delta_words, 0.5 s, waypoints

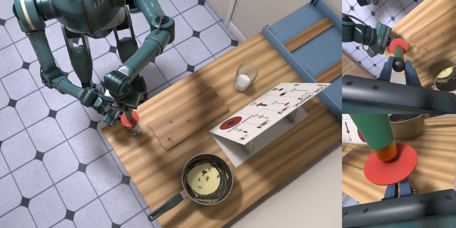R -142 1257 402, 80 47 -37, -42 1 -91, 7. L -148 1066 405, 1 100 1, 96 -1 -27, 27. Base. Camera 1331, 1 94 33, 100 -1 0

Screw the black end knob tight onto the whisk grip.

R right 0 tipaway 0 close 7 L up 1 tipaway 0 open 13
